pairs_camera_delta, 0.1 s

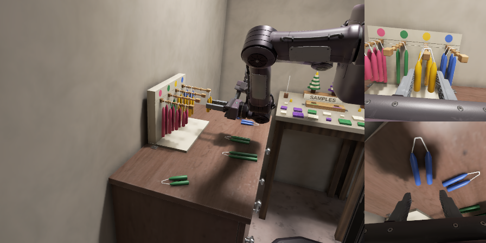R 286 -77 1300, -40 92 3, 68 31 -67, 53. L 118 -73 1081, -93 -20 32, 37 -36 86, 39. Base. Camera 501, 3 -92 -40

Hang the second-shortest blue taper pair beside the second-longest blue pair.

R: position x=+0 y=+14 z=+7 | L: position x=-7 y=-3 z=+1 grip=-10 | base forward=+0 left=+0 turn_left=+0.0
